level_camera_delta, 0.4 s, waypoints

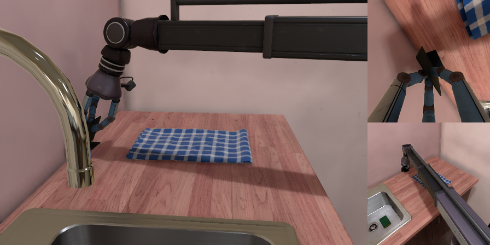R -239 275 856, -40 92 5, 34 20 -92, 0, tips 0 -5 146, 9 6 146, -6 4 146. Camera 369, 0 30 95, 100 1 0

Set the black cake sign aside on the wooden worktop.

R500533500500500500500t500510494i488492492m513492491
